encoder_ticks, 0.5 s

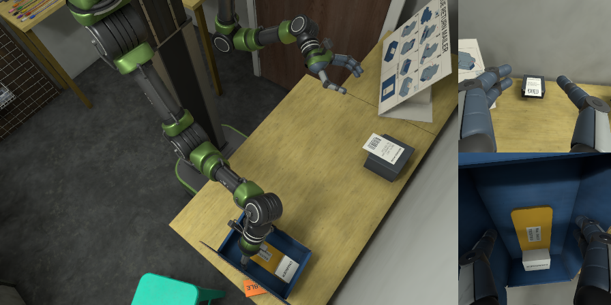R joints 9 23 83 -34 -96 -112, 597 -356 909, -4 9 -100, -10 99 9, 122, tips 0 -70 146, 12 69 147, -12 69 147. L joints 10 -15 134 59 -63 50, 551 195 1117, 97 0 -24, 0 -100 0, 70, tips 0 44 146, 12 -43 147, -12 -43 147. Torso joints 668. Base. Camera 798 -505 1913, -42 30 -86, 75 64 -14
2154,2314,2987,1662,955,770,122,0,-70,146,12,69,147,-12,69,147,2162,1875,3575,2717,1333,2612,70,0,44,146,12,-43,147,-12,-43,147,668,0,0,2048

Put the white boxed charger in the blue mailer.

2155,2463,2704,1592,934,1063,126,0,-84,140,12,81,142,-12,81,142,2162,1873,3578,2718,1333,2611,71,0,44,146,12,-43,147,-12,-43,147,668,0,0,2048
